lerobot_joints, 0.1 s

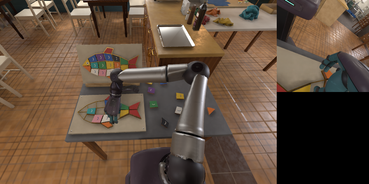R joints 18 71 78 98 -34 76 -96, 348 253 66, 1 2 -100, -96 30 -1, 45, tips 15 17 124, 23 77 125, 6 77 125, -10 40 66, -21 39 60. Torso joints 625. Base. Head -3 52. Camera 18 151 704, 62 -3 -79, -5 -100 0
{"j1.pos": 18.0, "j2.pos": 70.7, "j3.pos": 78.5, "j4.pos": 98.1, "j5.pos": -34.3, "j6.pos": 76.1, "j7.pos": -96.5, "grip.pos": 47, "thumb_x.pos": 14.8, "thumb_y.pos": 17.0, "thumb_z.pos": 124.5, "index_x.pos": 23.2, "index_y.pos": 77.0, "index_z.pos": 125.4, "middle_x.pos": 5.7, "middle_y.pos": 76.9, "middle_z.pos": 125.2, "ring_x.pos": -10.0, "ring_y.pos": 40.4, "ring_z.pos": 66.0, "little_x.pos": -21.3, "little_y.pos": 38.8, "little_z.pos": 59.5, "t1.pos": 625.4, "forward.pos": 0.0, "left.pos": 0.0, "turn_left.pos": 0.0, "pan.pos": -2.8, "tilt.pos": 51.7}

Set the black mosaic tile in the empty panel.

{"j1.pos": 33.1, "j2.pos": 68.2, "j3.pos": 79.3, "j4.pos": 107.9, "j5.pos": -33.3, "j6.pos": 74.2, "j7.pos": -97.3, "grip.pos": 47, "thumb_x.pos": 14.9, "thumb_y.pos": 16.8, "thumb_z.pos": 124.5, "index_x.pos": 23.2, "index_y.pos": 76.8, "index_z.pos": 125.4, "middle_x.pos": 6.7, "middle_y.pos": 76.8, "middle_z.pos": 125.2, "ring_x.pos": -10.0, "ring_y.pos": 40.4, "ring_z.pos": 66.5, "little_x.pos": -21.4, "little_y.pos": 39.4, "little_z.pos": 59.8, "t1.pos": 625.4, "forward.pos": -0.1, "left.pos": -0.1, "turn_left.pos": 0.0, "pan.pos": -3.0, "tilt.pos": 51.7}
